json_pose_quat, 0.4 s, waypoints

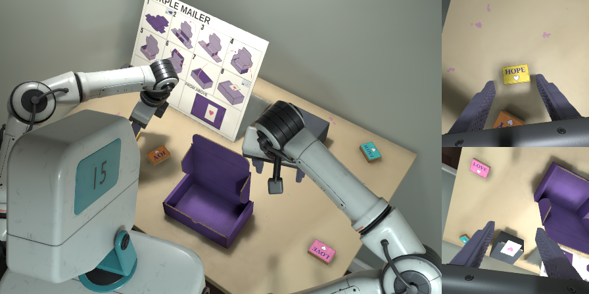R 381 -235 256, 34 0 -94, -1 100 0, 72. L 547 191 63, 2 42 -91, 100 -4 0, 72. Base. Camera -219 -304 1087, 59 19 -78, 29 -96 -1
{"right": {"position": [0.381, -0.235, 0.256], "rotation": [0.172, -0.003, 0.985, 0.000], "gripper": 0.072}, "left": {"position": [0.547, 0.191, 0.063], "rotation": [0.149, -0.703, -0.677, -0.156], "gripper": 0.072}, "base": [0.000, 0.000, 0.000]}

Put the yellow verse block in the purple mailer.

{"left": {"position": [0.549, 0.211, 0.019], "rotation": [0.150, -0.703, -0.677, -0.156]}}
